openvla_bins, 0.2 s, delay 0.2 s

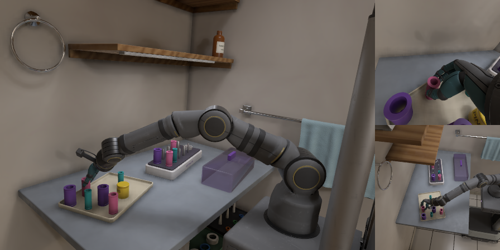R -349 194 861, -58 81 14, -10 -24 97, 26, tips 13 17 105, 18 57 106, 3 54 106. Base. Camera 466, 6 -97 -23

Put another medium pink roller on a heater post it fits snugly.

133 108 127 128 130 128 28 128 128 128 128 128 128 128 128 128 128 128 128
